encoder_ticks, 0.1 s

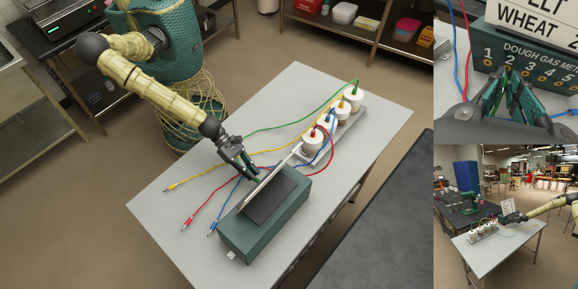R joints 150 47 0 102 28 22 113, 857 -610 75, 83 -23 -51, -26 -97 1, 14. Torso joints 478. Camera 1139 -1061 968, -41 45 -79, 85 51 -15
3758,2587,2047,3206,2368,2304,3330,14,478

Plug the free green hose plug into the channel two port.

3699,2621,2118,3165,2305,2338,3348,0,478
